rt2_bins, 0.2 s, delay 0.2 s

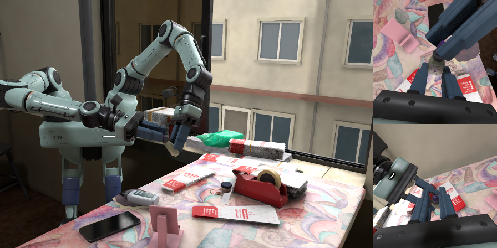R 524 263 223, 40 90 -19, 84 -44 -31, 21. L 520 310 183, 36 -36 -86, -92 -29 -26, 30. Camera 1455 184 485, -96 16 -24, 16 99 2

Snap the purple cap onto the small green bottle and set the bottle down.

0 128 128 128 128 128 128 199 128 128 128 128 128 128 189
